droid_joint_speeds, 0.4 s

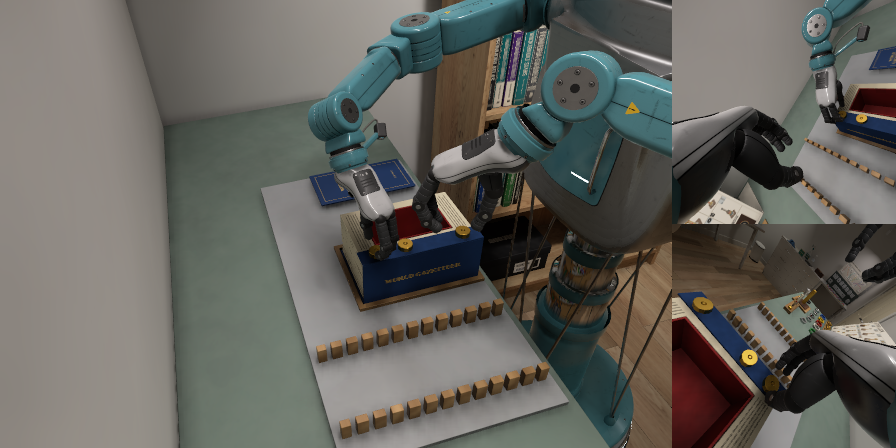R joints 87 2 -88 48 115 -66 -63, 533 54 143, 0 0 -100, -17 99 0, 35, tips 15 21 124, 23 72 126, 7 72 125. L joints 113 62 -92 115 85 -66 31, 483 228 311, 0 0 -100, -90 43 0, 35, tips 16 -22 124, 24 -72 126, 7 -72 125. Torso joints 358. Base. Camera 756 698 748, -18 -75 -64, -96 28 -5

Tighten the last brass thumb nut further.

[-0.01, 0.00, 0.00, -0.01, 0.00, 0.00, -0.01, 0.63, 0.000, 0.000, 0.000, 0.000, 0.000, 0.000, 0.000, 0.000, 0.000, 0.00, 0.00, 0.00, 0.00, 0.00, 0.00, 0.00, 0.63, 0.000, 0.000, 0.000, 0.000, 0.000, 0.000, 0.000, 0.000, 0.000, 0.000, 0.000, 0.000, 0.000]
